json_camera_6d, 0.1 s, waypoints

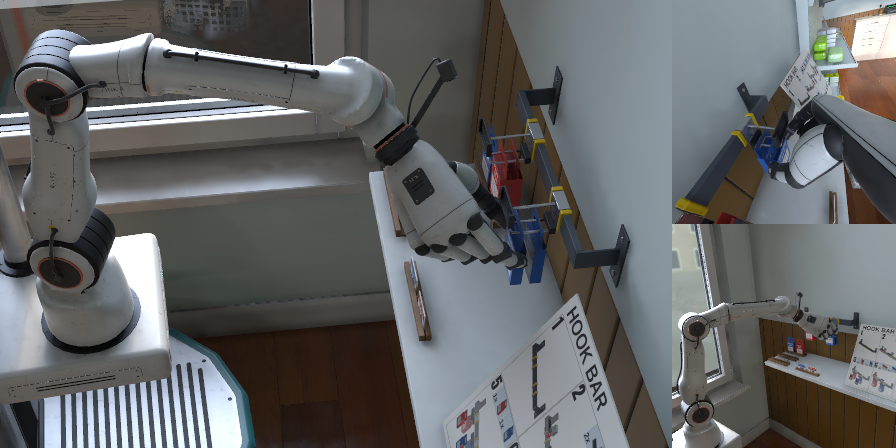R 238 22 1448, 71 43 56, 11 72 -69, 30, tips 22 31 177, 22 101 178, 9 64 89, -15 61 79, -31 59 73. Base. Camera 2085, -1 -69 -72
{"arm": {"position": [0.238, 0.022, 1.448], "rotation": [0.695, -0.549, -0.464, 0.108, 0.718, -0.687], "gripper": 0.030, "thumb": [0.022, 0.031, 0.177], "index": [0.022, 0.101, 0.178], "middle": [0.009, 0.064, 0.089], "ring": [-0.015, 0.061, 0.079], "little": [-0.031, 0.059, 0.073]}, "base": [0.000, 0.000, 0.000]}

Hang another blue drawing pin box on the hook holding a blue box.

{"arm": {"position": [0.252, 0.022, 1.450], "rotation": [0.689, -0.557, -0.465, 0.111, 0.714, -0.691], "gripper": 0.015, "thumb": [0.023, 0.049, 0.173], "index": [0.024, 0.083, 0.174], "middle": [0.009, 0.064, 0.089], "ring": [-0.014, 0.060, 0.079], "little": [-0.030, 0.059, 0.073]}, "base": [0.000, 0.000, 0.000]}
